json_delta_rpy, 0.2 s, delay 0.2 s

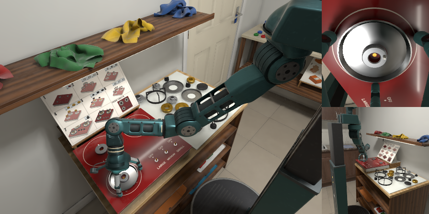R 385 437 86, 0 0 -100, 68 -74 0, 134, tips 0 -76 153, 65 38 153, -65 37 153. Base. Camera -42 585 834, 55 -50 -67, -71 -70 -6

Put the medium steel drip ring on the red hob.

{"arm": {"position": {"x": 17.9, "y": -21.1, "z": 13.5}, "rotation": {"roll": 0.0, "pitch": -0.1, "yaw": -3.0}, "grip": 1.00}}
